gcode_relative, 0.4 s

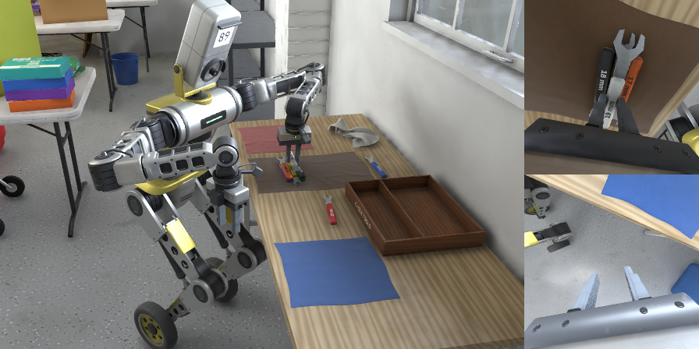R 428 -294 131, 0 0 -100, 99 -14 0, 45. L 251 248 60, -13 12 -98, -68 -73 0, 20. Base. Camera 1187 -1122 866, -55 70 -47, 79 62 0

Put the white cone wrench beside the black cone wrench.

T2 G91 G1 X-0.8 Y-1.5 Z-10.5 A0.0 B0.0 C0.0 S0.0
